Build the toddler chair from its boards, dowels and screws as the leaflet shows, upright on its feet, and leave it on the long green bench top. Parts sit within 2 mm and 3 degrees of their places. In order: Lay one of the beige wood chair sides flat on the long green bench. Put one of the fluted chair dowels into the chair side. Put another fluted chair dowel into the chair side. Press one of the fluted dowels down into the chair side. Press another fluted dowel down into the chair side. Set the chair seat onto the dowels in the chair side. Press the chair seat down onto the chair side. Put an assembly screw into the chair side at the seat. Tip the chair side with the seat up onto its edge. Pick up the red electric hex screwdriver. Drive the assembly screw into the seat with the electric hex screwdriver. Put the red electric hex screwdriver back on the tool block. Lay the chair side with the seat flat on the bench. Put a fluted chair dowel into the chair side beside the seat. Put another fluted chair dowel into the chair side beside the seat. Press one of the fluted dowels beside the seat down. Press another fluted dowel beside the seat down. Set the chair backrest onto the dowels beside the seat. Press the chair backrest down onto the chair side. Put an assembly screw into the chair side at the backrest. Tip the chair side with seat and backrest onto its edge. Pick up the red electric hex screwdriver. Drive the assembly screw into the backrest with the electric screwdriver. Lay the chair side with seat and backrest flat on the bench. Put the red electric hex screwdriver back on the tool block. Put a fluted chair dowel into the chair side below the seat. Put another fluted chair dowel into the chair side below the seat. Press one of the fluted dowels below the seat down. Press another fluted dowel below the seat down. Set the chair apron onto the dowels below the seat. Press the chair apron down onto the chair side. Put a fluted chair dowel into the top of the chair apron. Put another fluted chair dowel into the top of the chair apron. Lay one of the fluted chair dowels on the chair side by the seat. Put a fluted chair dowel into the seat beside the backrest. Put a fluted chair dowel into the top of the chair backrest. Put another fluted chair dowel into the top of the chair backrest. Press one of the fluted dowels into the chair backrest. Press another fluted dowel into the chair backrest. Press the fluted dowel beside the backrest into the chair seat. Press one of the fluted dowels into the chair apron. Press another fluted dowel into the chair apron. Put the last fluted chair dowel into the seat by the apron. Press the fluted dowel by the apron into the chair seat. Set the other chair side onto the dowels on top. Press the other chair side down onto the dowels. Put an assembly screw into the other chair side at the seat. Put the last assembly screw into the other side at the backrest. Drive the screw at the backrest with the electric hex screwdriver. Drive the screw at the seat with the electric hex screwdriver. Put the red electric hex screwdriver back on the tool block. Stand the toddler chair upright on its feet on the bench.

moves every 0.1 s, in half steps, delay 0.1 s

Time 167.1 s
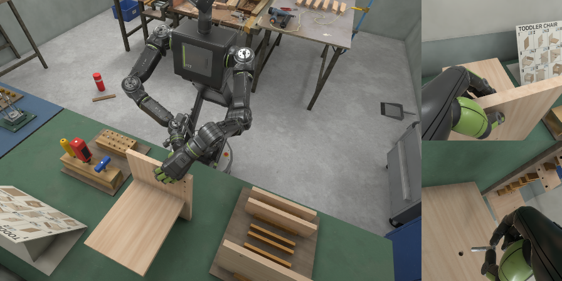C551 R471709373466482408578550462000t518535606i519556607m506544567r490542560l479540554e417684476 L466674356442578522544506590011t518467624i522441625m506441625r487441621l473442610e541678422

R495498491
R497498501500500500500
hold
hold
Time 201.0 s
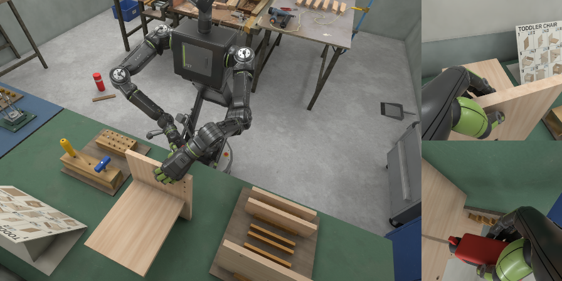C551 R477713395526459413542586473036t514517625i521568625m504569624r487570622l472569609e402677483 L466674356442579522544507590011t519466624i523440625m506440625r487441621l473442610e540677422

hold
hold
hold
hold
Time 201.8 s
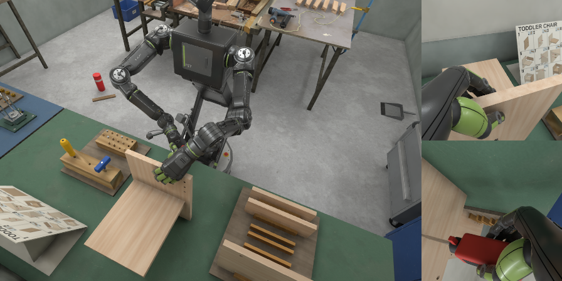C551 R477713395526459413542586472036t514517625i521568625m504569624r487570622l472569609e402677482 L466674356442579522544507590011t519466624i523440625m506440625r487441621l473442610e540677422

hold
hold
hold
hold
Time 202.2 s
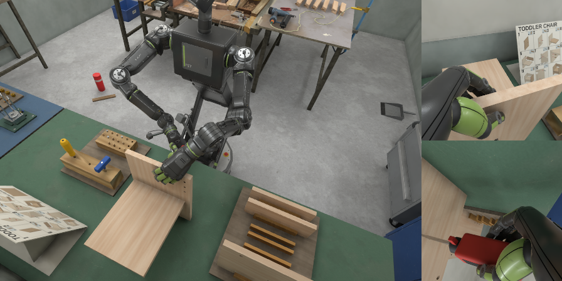C551 R477713395526459413542586472036t514517625i521568625m504569624r487570622l472569609e402677482 L466674356442579522544507590011t519466624i523440625m506440625r487441621l473442610e540677422

R496494494
R495494491
hold
hold
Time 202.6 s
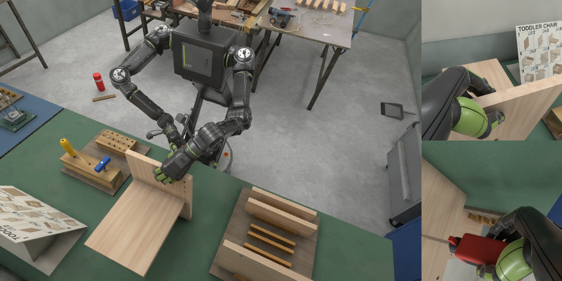C551 R477713395526459413542586473036t514517625i521568625m504569624r486570622l472569609e402677482 L466674356442579522544507590011t519466624i523440625m506440625r487441621l473442610e540677422

hold
R493494491
hold
hold
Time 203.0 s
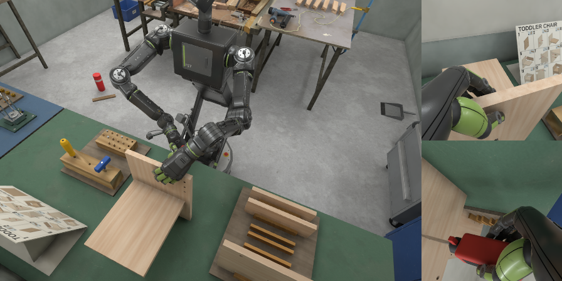C551 R477713395527459413542586473036t514517625i521568625m504569624r486570622l472569609e402677483 L466674356442579522544507590011t519466624i523440625m506440625r487441621l473442610e540677422

R494494489i499485496m500489497r501496499l500497500
hold
R494494489499502493500
hold
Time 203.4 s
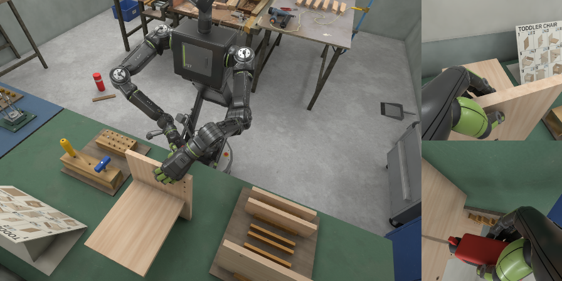C551 R477714395527459413542586473036t514517625i521568625m504569624r487570621l472569609e402677483 L466674356442579522544507590011t519466624i523440625m506440625r487441621l473442610e540677422

hold
R492492488
hold
hold
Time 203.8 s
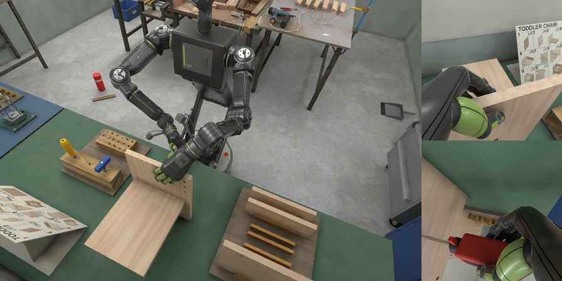C551 R477714395527459413542587473036t514517625i521567625m504569624r487570621l472569609e403677482 L466674356442579522544507590011t519466624i523440625m506440625r487441621l473442610e540677422

hold
R492492488
hold
R492492488
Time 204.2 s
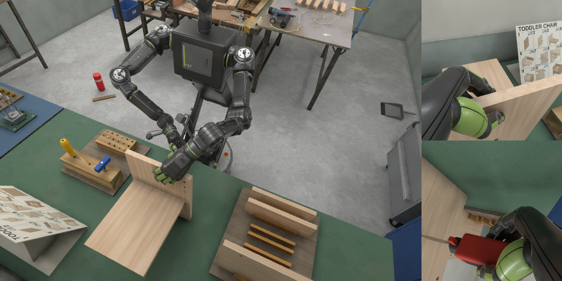C551 R477714394527459413542587473036t514517625i521567625m504569624r487570621l472569609e403677482 L466674356442579522544507590011t519466624i523440625m506440625r487441621l473442610e540677422

hold
R492492488m500490498
hold
R493492486
